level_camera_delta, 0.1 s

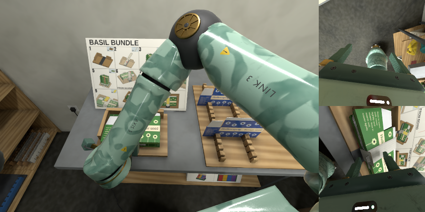R -103 473 239, 2 77 64, 2 -64 77, 63. L -630 439 13, 6 100 -4, 55 0 84, 110. Base. Head -15 50. Camera 540, 0 77 64, 100 0 0

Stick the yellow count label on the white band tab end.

R500488497491500500500 L500500500 B500500500 E501500
